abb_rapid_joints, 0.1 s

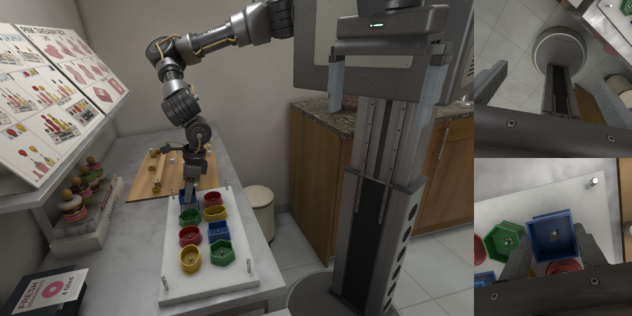R joints 75 47 -115 117 -63 -42 4, 426 -340 75, 26 -13 -96, -46 -89 0, 51. L joints 138 17 -115 144 -48 21 -146, 321 137 396, 0 0 -100, 0 -100 0, 110. Torso joints 898. Base. Camera 681 302 506, -52 -73 -44, -79 61 -8
T_ROB_R: MoveAbsJ [74.7,47.0,-114.6,117.0,-62.7,-42.0,4.0], vmax, fine, tool0;
T_ROB_R: g_MoveTo 51.2;
T_ROB_L: MoveAbsJ [138.1,16.9,-114.8,143.7,-48.2,20.8,-145.7], vmax, fine, tool0;
T_ROB_L: g_MoveTo 110.0;
Set_torso [898.4];
Set_base [0.0,0.0,0.0];

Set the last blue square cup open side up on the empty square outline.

T_ROB_R: MoveAbsJ [74.3,46.9,-114.6,116.5,-62.1,-42.3,3.5], vmax, fine, tool0;
T_ROB_R: g_MoveTo 47.3;
T_ROB_L: MoveAbsJ [138.1,16.8,-114.8,143.7,-48.2,20.8,-145.5], vmax, fine, tool0;
